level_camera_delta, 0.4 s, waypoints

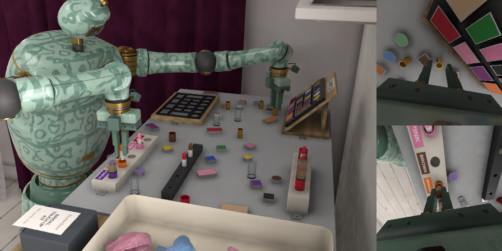R -188 513 1033, 0 100 0, 98 0 -22, 12. L 338 548 1492, 0 100 2, 29 1 -96, 34. Base. Camera 590, 0 39 92, 100 0 0

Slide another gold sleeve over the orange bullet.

R499511499500499500497 L500513500499500499477 B500500500
